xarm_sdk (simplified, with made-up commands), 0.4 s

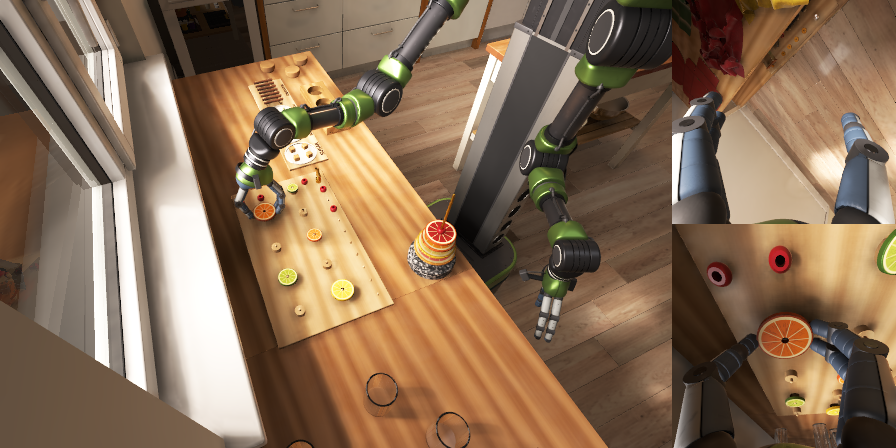R 781 -117 881, 4 17 -98, -98 22 0, 55, tips 0 -36 145, 12 36 147, -12 36 147. L 289 477 717, 31 34 -89, -76 -47 -45, 126, tips 0 75 145, 12 -74 147, -12 -74 147. Base. Camera 959 524 1640, -33 -52 -79, -84 54 0
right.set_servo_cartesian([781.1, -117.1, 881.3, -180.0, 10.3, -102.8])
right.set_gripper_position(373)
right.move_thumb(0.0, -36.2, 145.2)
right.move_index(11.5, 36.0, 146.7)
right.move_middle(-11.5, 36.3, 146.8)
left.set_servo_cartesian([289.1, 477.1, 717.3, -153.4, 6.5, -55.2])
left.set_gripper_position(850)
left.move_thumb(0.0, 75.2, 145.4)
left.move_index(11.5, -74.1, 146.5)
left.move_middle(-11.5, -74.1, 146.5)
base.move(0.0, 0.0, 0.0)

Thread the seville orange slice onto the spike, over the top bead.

right.set_servo_cartesian([732.6, -59.7, 949.0, -180.1, 9.9, -96.1])
right.set_gripper_position(267)
right.move_thumb(0.0, -31.8, 144.7)
right.move_index(11.5, 32.8, 146.5)
right.move_middle(-11.5, 32.2, 145.8)
left.set_servo_cartesian([289.0, 477.1, 717.3, -153.4, 6.5, -55.2])
